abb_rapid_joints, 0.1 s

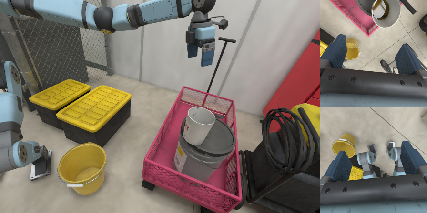R joints 81 13 -87 83 -98 90 -111, 619 8 888, 0 0 -100, 0 -100 0, 94. L joints 39 78 -8 54 56 -97 45, 441 965 1012, 10 20 -98, 99 -14 7, 94. Torso joints 206. Camera 866 590 1177, -69 40 -60, 41 90 13
T_ROB_R: MoveAbsJ [81.4,12.9,-86.6,82.6,-98.5,90.3,-110.6], vmax, fine, tool0;
T_ROB_R: g_MoveTo 94.0;
T_ROB_L: MoveAbsJ [38.5,77.6,-7.7,54.0,56.5,-97.2,45.4], vmax, fine, tool0;
T_ROB_L: g_MoveTo 94.0;
Set_torso [206.4];

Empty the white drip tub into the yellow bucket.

T_ROB_R: MoveAbsJ [81.4,12.9,-86.4,82.6,-98.6,90.6,-110.6], vmax, fine, tool0;
T_ROB_L: MoveAbsJ [38.8,77.3,-7.1,53.9,55.7,-97.6,45.2], vmax, fine, tool0;
Set_torso [192.1];
